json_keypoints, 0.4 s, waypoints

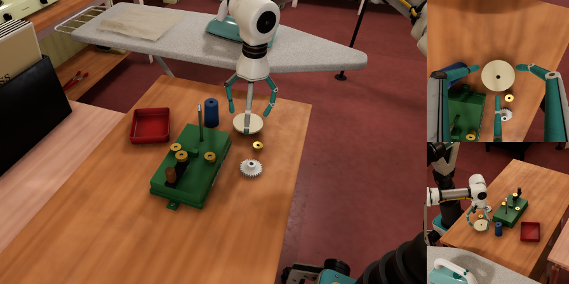R 491 -212 44, 0 0 -100, -97 23 0, 98, tips 0 -56 199, 48 28 199, -48 27 199. Camera 286 424 598, 32 -64 -70, -90 -44 -1
{"arm": {"points": [490.7, -211.4, 164.2, 548.2, -225.1, 44.2, 433.2, -198.1, 44.2], "thumb": [0.0, -55.6, 198.9], "index": [48.1, 27.5, 199.3], "middle": [-48.0, 27.4, 199.5]}}

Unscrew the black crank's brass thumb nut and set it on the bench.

{"arm": {"points": [491.0, -211.5, 184.2, 539.1, -225.2, 64.1, 442.3, -197.9, 64.3], "thumb": [0.0, -43.8, 198.9], "index": [38.2, 22.5, 199.3], "middle": [-38.2, 22.5, 199.5]}}
